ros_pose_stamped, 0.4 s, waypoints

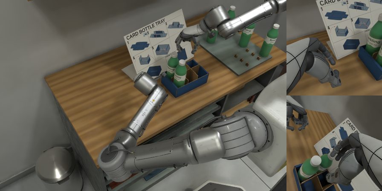R 624 -78 259, -1 2 -100, 80 60 0, 45, tips 13 19 134, 26 81 135, 6 79 135, -11 45 65. L 609 146 141, -1 -43 -90, -100 3 0, 6, tips 17 -35 122, 18 -66 123, 7 -47 80, -11 -43 71. Base. Camera -117 688 1115, 54 -37 -75, -56 -83 1
right_pose: {position: {x: 0.6235, y: -0.0780, z: 0.2590}, orientation: {x: -0.448, y: -0.894, z: -0.007, w: 0.009}}
right_gripper: {position: 0.0452}
right_thumb: {thumb_x: 0.0133, thumb_y: 0.0185, thumb_z: 0.1340}
right_index: {index_x: 0.0259, index_y: 0.0807, index_z: 0.1352}
right_middle: {middle_x: 0.0062, middle_y: 0.0791, middle_z: 0.1352}
right_ring: {ring_x: -0.0115, ring_y: 0.0452, ring_z: 0.0647}
left_pose: {position: {x: 0.6087, y: 0.1463, z: 0.1408}, orientation: {x: 0.680, y: -0.700, z: 0.152, w: 0.156}}
left_gripper: {position: 0.0059}
left_thumb: {thumb_x: 0.0170, thumb_y: -0.0347, thumb_z: 0.1224}
left_index: {index_x: 0.0184, index_y: -0.0665, index_z: 0.1233}
left_middle: {middle_x: 0.0068, middle_y: -0.0471, middle_z: 0.0801}
left_ring: {ring_x: -0.0107, ring_y: -0.0435, ring_z: 0.0715}
base: {forward: 0.0000, left: 0.0000, turn_left: 0.000}

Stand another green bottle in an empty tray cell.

right_pose: {position: {x: 0.6930, y: -0.2197, z: 0.2665}, orientation: {x: -0.485, y: -0.874, z: -0.003, w: 0.003}}
right_gripper: {position: 0.0472}
right_thumb: {thumb_x: 0.0133, thumb_y: 0.0195, thumb_z: 0.1340}
right_index: {index_x: 0.0259, index_y: 0.0819, index_z: 0.1350}
right_middle: {middle_x: 0.0062, middle_y: 0.0824, middle_z: 0.1352}
right_ring: {ring_x: -0.0103, ring_y: 0.0439, ring_z: 0.0709}
left_pose: {position: {x: 0.6090, y: 0.1454, z: 0.1410}, orientation: {x: 0.680, y: -0.701, z: 0.152, w: 0.155}}
left_gripper: {position: 0.0060}
left_thumb: {thumb_x: 0.0169, thumb_y: -0.0351, thumb_z: 0.1223}
left_index: {index_x: 0.0183, index_y: -0.0666, index_z: 0.1233}
left_middle: {middle_x: 0.0066, middle_y: -0.0472, middle_z: 0.0799}
left_ring: {ring_x: -0.0106, ring_y: -0.0433, ring_z: 0.0707}
base: {forward: 0.0000, left: -0.0001, turn_left: 0.000}
